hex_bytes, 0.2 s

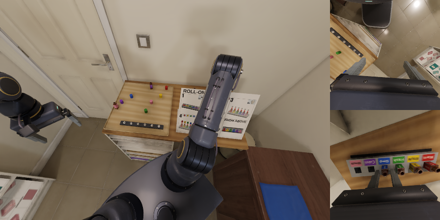R 365 661 614, 0 100 0, -95 0 32, 31. L -391 415 191, 0 100 0, -82 0 -58, 110. Base. Head -35 55. Camera 739, 0 82 57, 100 0 0

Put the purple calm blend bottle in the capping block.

8168F56A58037E27BDA37800800800800800800000800800800800800
